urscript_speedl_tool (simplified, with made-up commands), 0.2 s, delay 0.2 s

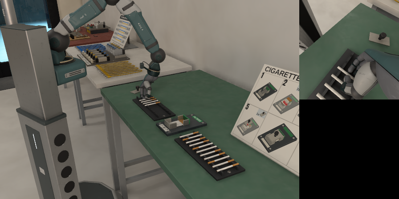R -54 573 1369, -5 81 -58, -45 50 74, 4, tips 18 33 106, 18 60 107, 7 43 75. Base. Camera 590, -2 38 92, 100 6 0

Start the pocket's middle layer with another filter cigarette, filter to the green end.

speedl(in_tool([0.000, 0.000, 0.000, 0.00, 0.00, 0.00]), a=5)
rq_move(254)
set_thumb([0.000, 0.000, 0.000])
set_index([0.005, -0.004, 0.001])
set_middle([0.000, 0.000, 0.000])
set_base([0.000, 0.000, 0.00])
